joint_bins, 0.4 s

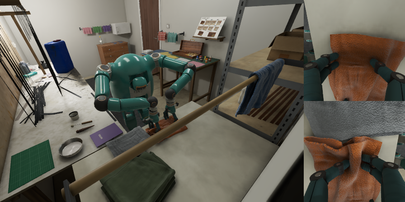R joints 77 39 -76 99 -106 82 73, 434 -72 843, 5 0 -100, -100 -5 -5, 24, tips 0 -19 142, 12 22 145, -12 23 144. L joints 84 43 -86 102 -101 74 81, 424 84 844, 4 1 -100, 100 4 4, 73, tips 0 45 145, 12 -44 146, -12 -44 146. Torso joints 486. Base. Camera 1040 -444 1554, -72 43 -54, 54 84 -5

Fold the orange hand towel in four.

129 127 128 123 129 127 124 124 128 115 131 128 139 130 128 138 130 128 127 128 124 129 128 125 153 128 126 128 128 128 128 128 129 128 128 128 128 128
